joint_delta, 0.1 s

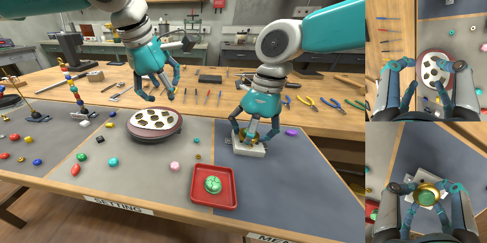R joints 82 11 -90 60 90 -71 158, 486 3 37, -2 0 -100, -6 -100 0, 45, tips 0 -30 122, 31 0 122, 0 28 122, -27 0 122. L joints 52 60 -55 127 -127 84 -46, 439 231 140, 42 -4 -91, -45 -88 -17, 56, tips 0 35 123, 35 0 123, 0 -35 123, -35 0 123. Torso joints 530. Base. Head 26 35. Camera 155 38 281, 73 35 -58, 44 -90 0

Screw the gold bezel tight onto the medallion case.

R501500502497502499512491t500499500i500500501m500501500r499500500 L500500500499500500500501t500500500i500500500m500500500r500500500 B500500500 E500500
